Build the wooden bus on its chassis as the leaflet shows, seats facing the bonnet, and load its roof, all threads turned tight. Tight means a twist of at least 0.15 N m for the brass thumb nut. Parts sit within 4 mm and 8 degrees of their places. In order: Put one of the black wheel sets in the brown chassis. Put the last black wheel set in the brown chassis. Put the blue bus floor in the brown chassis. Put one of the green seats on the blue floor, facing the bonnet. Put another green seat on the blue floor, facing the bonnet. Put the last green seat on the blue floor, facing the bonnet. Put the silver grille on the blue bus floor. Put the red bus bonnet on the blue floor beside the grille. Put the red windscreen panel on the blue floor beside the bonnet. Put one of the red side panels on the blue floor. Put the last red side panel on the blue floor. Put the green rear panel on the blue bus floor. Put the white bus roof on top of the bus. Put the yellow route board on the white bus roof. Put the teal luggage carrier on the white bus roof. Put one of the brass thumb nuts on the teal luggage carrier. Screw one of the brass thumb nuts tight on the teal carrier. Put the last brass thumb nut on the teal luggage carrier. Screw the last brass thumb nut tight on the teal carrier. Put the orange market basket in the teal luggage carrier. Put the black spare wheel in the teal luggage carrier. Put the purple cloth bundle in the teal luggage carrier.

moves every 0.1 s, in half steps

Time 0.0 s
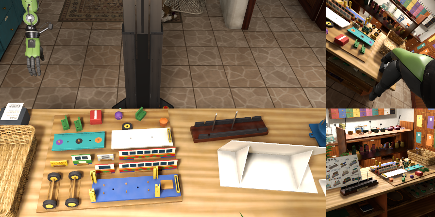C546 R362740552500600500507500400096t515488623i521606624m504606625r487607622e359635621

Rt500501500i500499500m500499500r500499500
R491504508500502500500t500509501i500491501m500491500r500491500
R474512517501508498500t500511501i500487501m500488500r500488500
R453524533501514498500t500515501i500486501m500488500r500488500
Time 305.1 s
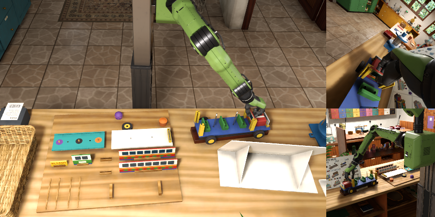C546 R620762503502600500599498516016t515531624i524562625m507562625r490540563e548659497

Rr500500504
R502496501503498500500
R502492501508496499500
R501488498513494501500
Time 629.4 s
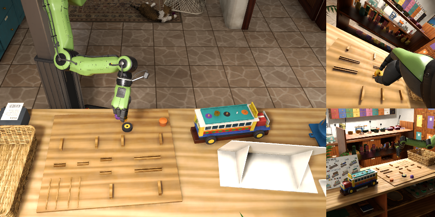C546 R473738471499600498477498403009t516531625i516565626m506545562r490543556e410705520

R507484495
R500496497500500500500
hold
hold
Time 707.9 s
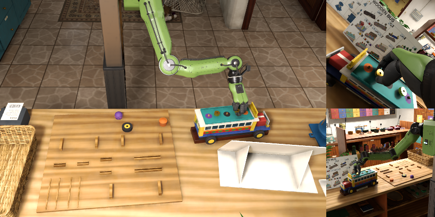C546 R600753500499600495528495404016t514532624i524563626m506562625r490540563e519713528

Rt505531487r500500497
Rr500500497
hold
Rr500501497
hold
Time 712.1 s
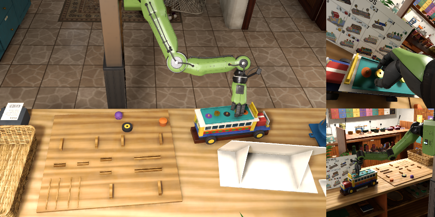C546 R600753500502600504491504401033t515523624i524571625m506572625r490540566e528711531

R502500501490452505500t500499501i500501501m500500501
R500500503488448505500i500501500
R502500504488450505500t500502500i500496500m500497500
R500500503492468503500t500505500i500494500m500495500
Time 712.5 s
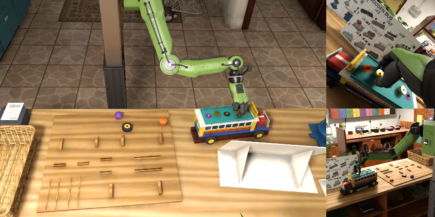C546 R600753500499600495526496404030t515524624i524569626m506570625r490540566e520712528

R502500501m500495500
Rt500504500i500494500m500495500
Rt500504500i500494500m500495500
Rt500504500i500493500m500495500
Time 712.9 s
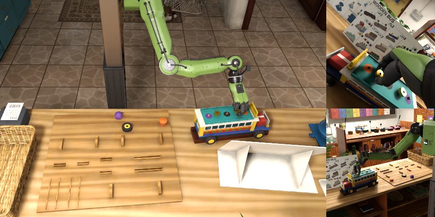C546 R601753499499600495528495404020t515528625i524563626m506564626r490540566e519712528

Rt500499500i500499499m500497500
Rt501512496i499492497m500495497r500500499
Rt502524492i497487495m499490495r500500497
Rt504532487i497482494m499486493
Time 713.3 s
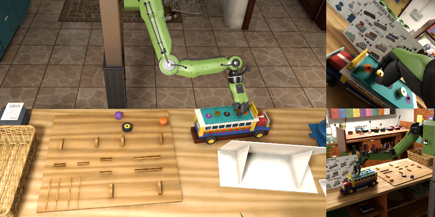C546 R601753500499600495528495404017t514530624i524562626m506562625r490540564e519712528

Rr500500497
Ri497482493m500485493r500500497
hold
Rr500500497
hold
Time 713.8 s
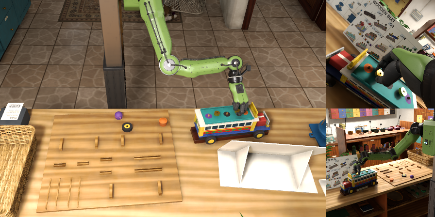C546 R601753500499600495528495404015t514531624i525561625m506562625r490540560e519713528

R500498500500502500500t505530487r500501497
R500498500503510497500
R500500500505520497500
R498500499507526498500r500501499
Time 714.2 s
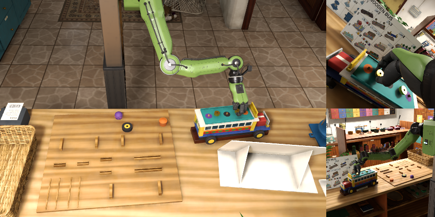C546 R601753500500600497521497402015t513531624i525561625m506562625r490541557e521712528

R498498499507528498500
R498498499507528498500
R497500500505528497500t509531487r500501499
R497498500505528497500
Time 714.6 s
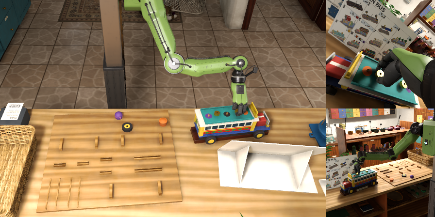C546 R601753499502600502501502400015t510531624i525560625m507562625r490542556e525712530

R497498500507526498500t512531487
R499500502506526500500
R499498502504526498500
R497498503504518498500t515532486
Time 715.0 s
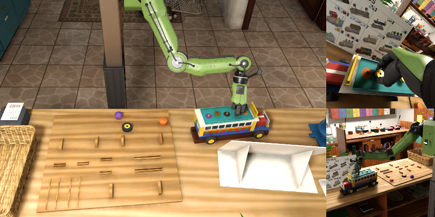C546 R601753499503600505485505401015t509531624i525559625m507563625r490543556e529710531

hold
hold
R499498502500500500500t517532486i495484494m498484493
hold
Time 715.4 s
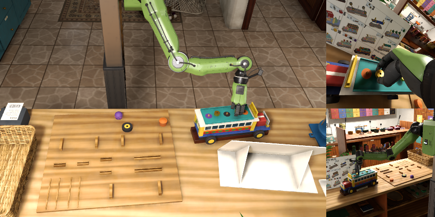C546 R601753499504600505481506402016t510531624i525560625m506563625r490543556e529710532

hold
Rt517533485
Rt513529488i497486494m500486494
Rt498511497i499495498m500494498
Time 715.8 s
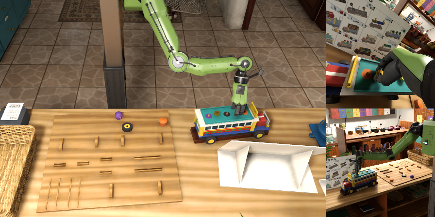C546 R601753499504600505481506402014t520532624i524559625m505563625r490543556e530710532

Rt492498500i501501500m500501500
Rt492496500i500503500m500502500
Rt493496500i500504500m500503500
Rt495496500i500504500m500503500
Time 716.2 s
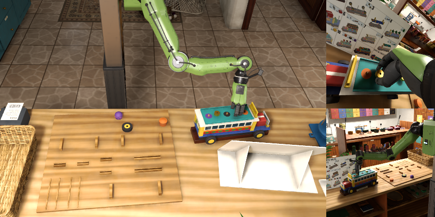C546 R600753499504600506480506402023t513527624i524564625m505566625r490543556e530710532

Rt499491500i500511500m500509500r500499504
Rt502493500m501506500r500498506
Rt503496500i499506500r500497507
Rr500499505
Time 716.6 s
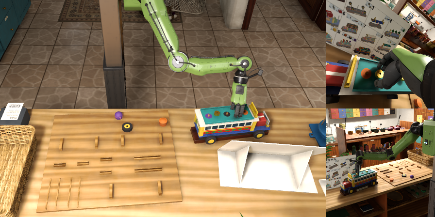C546 R600753499504600506480506402037t514520624i524573625m506572625r490540562e530710532

Rr500500504
hold
Rr500500502
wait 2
R500492500
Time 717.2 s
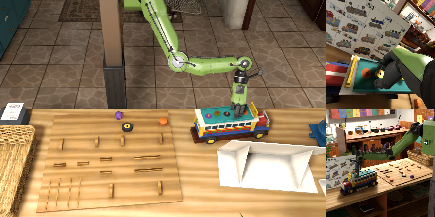C546 R601753499504600506480506402037t514521624i524573625m506572625r490540566e530710532

R499480502t501496500i500504500m500505500
R496460502497500500500t501492500i500508500m500508500
R489444501493496502500
R466448502486486504500m500504500
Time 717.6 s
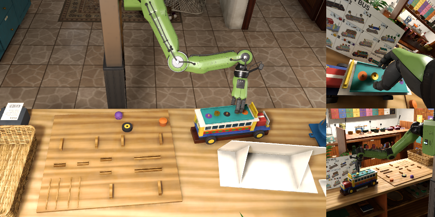C546 R599744499503600502482502402051t515514624i524580625m506580625r490540566e529709530

R441464507479478503500
R417486512475474502500
R403500519473472500500
R397508527477474499500
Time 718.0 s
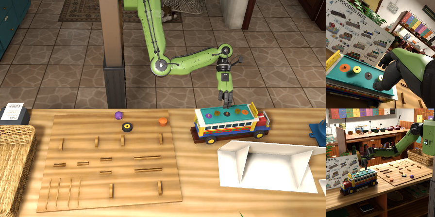C546 R584741501504599486499486401053t515513624i524580625m506580625r490540566e510709520

R399510531481478497500
R399508531487482497500
R400508529489484498500
R403512529494488500500
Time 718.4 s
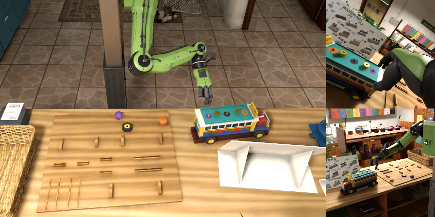C546 R559742507510596475514473405053t515513624i524581625m506580625r490540566e488698509

R405518526499492502500
R408532520505498504500
R413548514509502505500
R414560507512508505500
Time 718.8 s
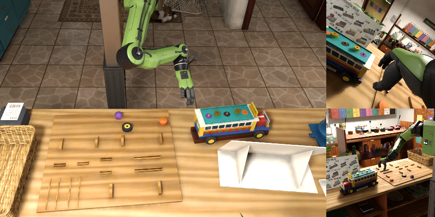C546 R540750510508597478516477404053t515513624i524581625m506580625r490540566e478684502

R416562501514510505500
R415560497514510505500
R416554496512512505500
R429542496509512505500
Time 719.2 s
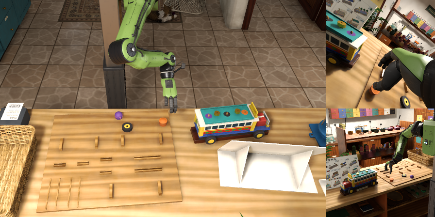C546 R523761509504599486509486401053t515513624i524581625m506580625r490540566e471678501

R447528496507508504500
R472514499504504501500
R492506501502502501500
R499502502
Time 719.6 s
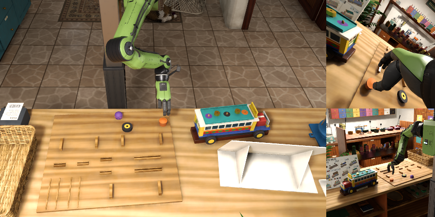C546 R518764509503599489506488401053t515513624i524581625m506580625r490540566e469676501

hold
hold
R502508501e500508500
R502518501e500518500
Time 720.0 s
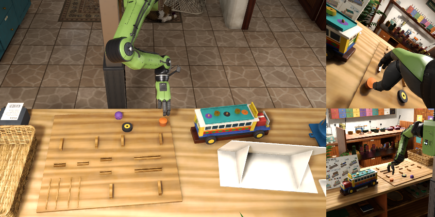C546 R517765509503599489506489401053t515513624i524581625m506580625r490540566e469677502

R500520500e500522500
R500512500e500512500
hold
hold
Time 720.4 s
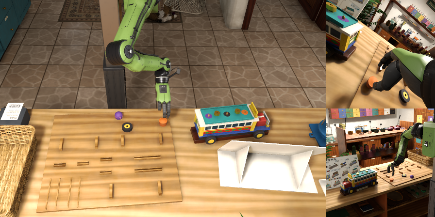C546 R517768509503599489506489401053t515513624i524581625m506580625r490540566e468680502

R496514499503500500500
R493532496507502501500
R490546494509502502500
R490554494511502502500
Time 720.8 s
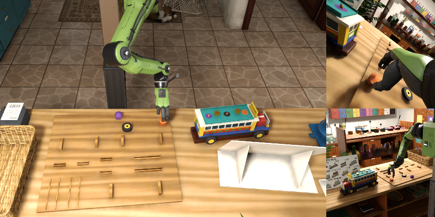C546 R516775508501600494505494400053t515513624i524581625m506580625r490540566e465683504

R493554496510502501500
R497546497509502502500
R500534500
R502524501504500501500
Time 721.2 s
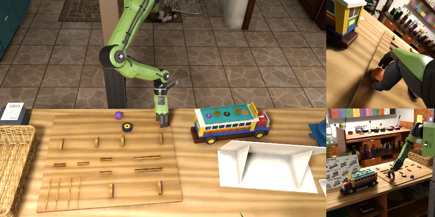C546 R515784508500600499504499400053t515513624i524581625m506580625r490540566e460691510

R500512503
R500504500
R500500500
Rt500506500i500496500m500496500
Ri500495500m500495500
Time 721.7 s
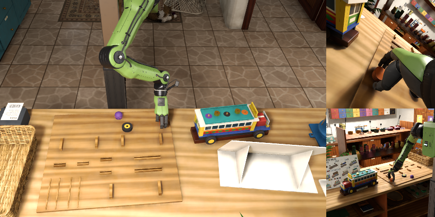C546 R515785508500600500504500400053t515513624i524580625m506580625r490540566e459692511

Rt500506500i500495500m500495500
Rt500504500i500495500m500495500
Rt500504500i500495500m500495500
Ri500495500m500495500
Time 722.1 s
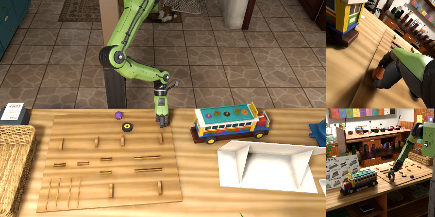C546 R515785508500600500504500400039t515520624i524574625m506574625r490540566e459692511

Rt500504500i500495500m500495500
Rt500499500i500495500m500498500
Rt499500500i500499500
Rt500505499i500499499m500498499
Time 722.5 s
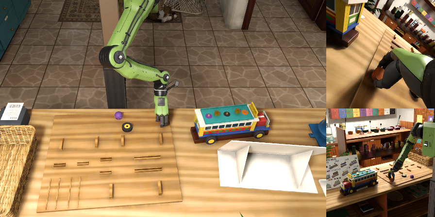C546 R515785508500600500504500400035t515520625i524569626m506570626r490540566e459692511

Rt501511498i500498499m500496499r500500497
Rt501510498
Ri499496500r500500497
Rm500495499r500500497
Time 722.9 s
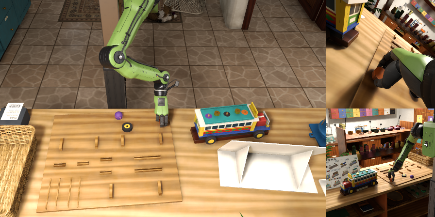C546 R515785508500600500504500400033t515523624i524570625m506570626r490540563e459692511

Ri499495499m500495498
Rr500500497
hold
R500498500r500501497
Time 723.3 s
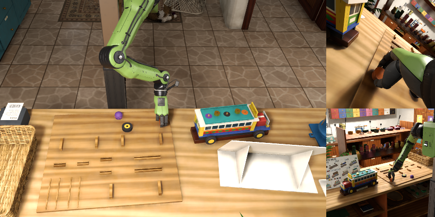C546 R515785508500600500504500400032t515522624i524569625m506570625r490540560e459692511

R500490500e500490500
R500474500e500476500
R500462500r500501498e499464502
R500462500e499462502
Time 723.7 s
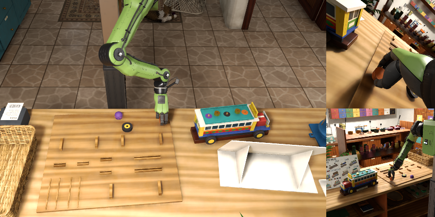C546 R515780508500600500504500400033t515522624i524569625m506570625r490542557e459688511

R500472500e499474502
hold
hold
hold
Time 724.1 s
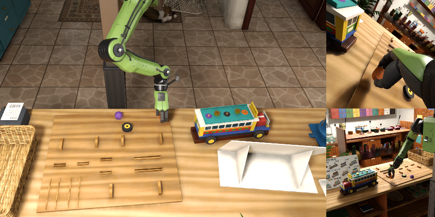C546 R515777508500600500504500400033t515522624i524569625m506570625r490542556e459684511

hold
R503478503496500499500
R512458505493498499500
R535440509489494498500
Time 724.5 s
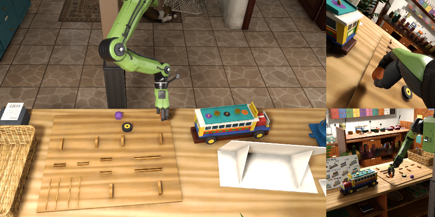C546 R516773508501600497505497400032t515522624i524569625m506570625r490542556e461682509

R557430510484492500500
R571424510482494500500t501509499r500501500
R574422507480496501500t501510498
R575422502480496501500t501512498i500495499m500495499
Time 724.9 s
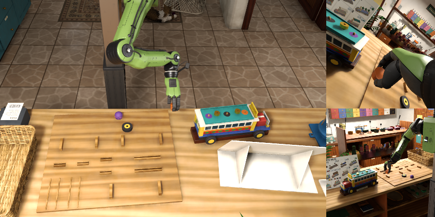C546 R530757510501599485509485402032t515522624i524569625m506570625r490543556e469683506

R578426496483496498500
R586440493489496498500
R592456493494498498500t501511498i499495499
R599472491501498496500
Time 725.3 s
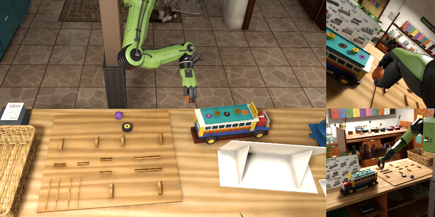C546 R548744509503597477511477403032t516522624i524569625m507570625r490543556e480691508

R604482490504500495500
R607488487508502499500
R608490486510504501500
R609488482511506502500
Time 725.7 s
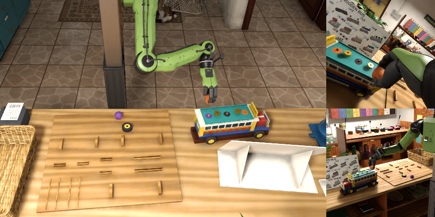C546 R570741507503598483510483402032t516522624i524569625m507570625r490543556e496703517

R608486477514506502500
R605478475514508502500
R596470472514506502500
R575468475511504502500
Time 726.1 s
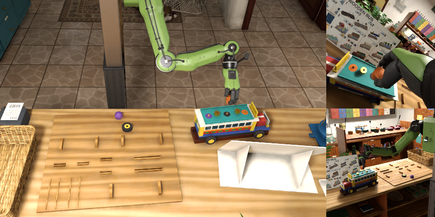C546 R592737503499600494505494400032t516522624i524569625m507570625r490543556e518706525

R550472480507502501500
R523482489
hold
hold
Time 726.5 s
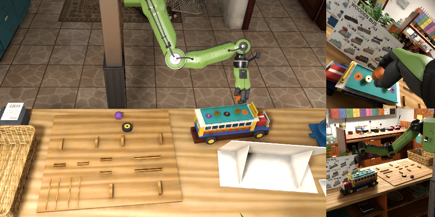C546 R599733500498600497504497400032t516522624i524569625m507570625r490543556e526703527

hold
hold
hold
R500500500
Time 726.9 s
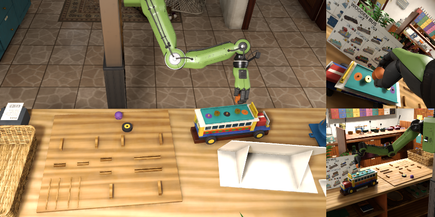C546 R599733500499600497504497400032t516522624i524569625m507570625r490543556e525703526

R500502500
hold
hold
hold
B504500500
